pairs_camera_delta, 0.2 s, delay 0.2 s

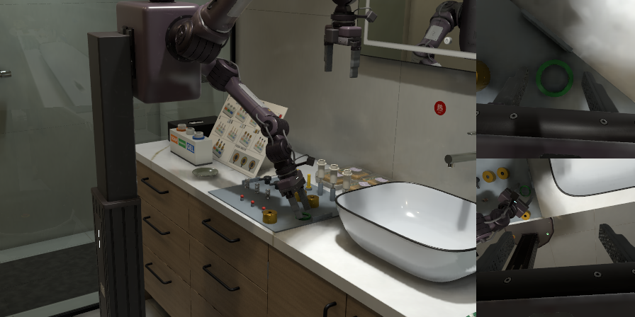R 284 -245 1656, 0 96 29, 44 26 -86, 110. L 207 167 1910, 38 92 10, -41 27 -87, 69. Base. Camera 746, 0 -96 -29

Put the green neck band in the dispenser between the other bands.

R: position x=+0 y=+0 z=+1 | L: position x=+1 y=+7 z=+2 rotation rx=+0.0 ry=+0.3 rz=+0.1 grip=-21 | base forward=+0 left=+0 turn_left=+0.0
